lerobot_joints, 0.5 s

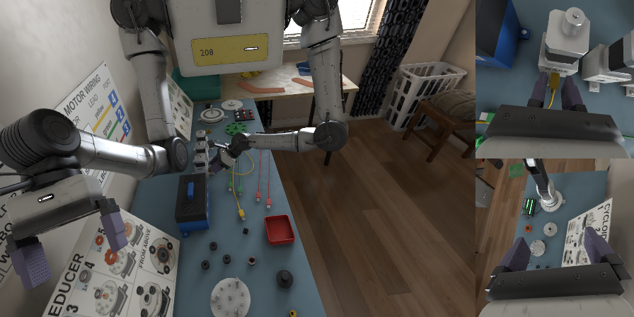R joints 30 -5 15 112 16 -99 158, 592 -253 1187, 70 28 -66, 30 -95 -9, 94. L joints 24 15 -120 102 -21 -37 -132, 38 -103 821, 0 -75 -66, -100 0 0, 28. Torso joints 525. Base. Camera 758 -35 1480, -75 4 -66, 10 99 -5
{"right_j1.pos": 30.0, "right_j2.pos": -4.9, "right_j3.pos": 15.3, "right_j4.pos": 112.4, "right_j5.pos": 15.5, "right_j6.pos": -99.2, "right_j7.pos": 157.7, "right_grip.pos": 100, "left_j1.pos": 23.6, "left_j2.pos": 15.1, "left_j3.pos": -120.5, "left_j4.pos": 101.5, "left_j5.pos": -21.3, "left_j6.pos": -37.3, "left_j7.pos": -132.4, "left_grip.pos": 30, "t1.pos": 524.8, "forward.pos": 0.0, "left.pos": 0.0, "turn_left.pos": 0.0}

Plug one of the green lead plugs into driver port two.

{"right_j1.pos": 30.0, "right_j2.pos": -4.9, "right_j3.pos": 15.4, "right_j4.pos": 112.4, "right_j5.pos": 15.6, "right_j6.pos": -99.2, "right_j7.pos": 157.7, "right_grip.pos": 100, "left_j1.pos": 19.0, "left_j2.pos": 21.2, "left_j3.pos": -116.6, "left_j4.pos": 110.5, "left_j5.pos": -27.5, "left_j6.pos": -46.4, "left_j7.pos": -129.4, "left_grip.pos": 30, "t1.pos": 524.7, "forward.pos": -0.1, "left.pos": 0.0, "turn_left.pos": 0.0}
